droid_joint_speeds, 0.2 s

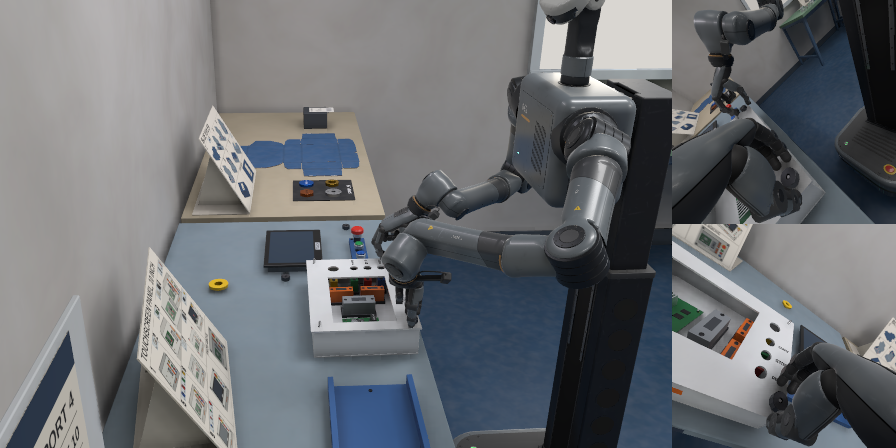R joints -12 29 -41 126 -19 -78 60, 411 -157 95, 0 -1 -100, 97 -22 0, 36, tips 17 21 123, 26 73 124, 6 73 124, -13 40 67. L joints 29 65 -52 116 94 -60 -62, 412 153 97, -2 1 -100, 24 97 1, 36, tips 17 -20 123, 26 -73 124, 6 -73 125, -13 -40 67. Torso joints 762. Base. Camera 685 1497 928, -7 -91 -41, -100 7 1

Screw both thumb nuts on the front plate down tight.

[0.13, 1.06, 0.14, 0.31, 1.47, 1.11, -1.39, 0.63, 0.000, 0.000, 0.000, 0.000, 0.000, 0.000, 0.000, 0.000, 0.000, 0.000, 0.000, 0.000, -0.72, 0.34, 0.15, 0.65, -1.45, 1.10, 2.37, 0.62, 0.000, 0.000, 0.000, 0.000, 0.000, 0.000, 0.000, 0.000, 0.000, 0.000, 0.000, 0.000, -0.001, 0.000, 0.000, 0.00]
